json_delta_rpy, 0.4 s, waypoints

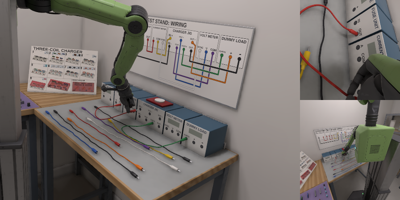R 219 -558 61, -26 -33 -91, 95 -26 -18, 0, tips 17 35 106, 19 50 108, 6 44 65, -10 41 58. Base. Camera -970 -275 536, 91 -29 -31, -27 -96 11

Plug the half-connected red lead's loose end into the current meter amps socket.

{"arm": {"position": {"x": -0.2, "y": -0.2, "z": -0.1}, "rotation": {"roll": 0.0, "pitch": 0.1, "yaw": -0.1}, "thumb": {"thumb_x": 1.4, "thumb_y": 3.3, "thumb_z": -1.5}, "index": {"index_x": 1.0, "index_y": -5.0, "index_z": -3.1}, "middle": {"middle_x": -0.1, "middle_y": 0.0, "middle_z": 0.3}, "ring": {"ring_x": 0.0, "ring_y": -0.8, "ring_z": 0.3}}, "base": {"forward": 0.0, "left": 0.0, "turn_left": 0.6}}
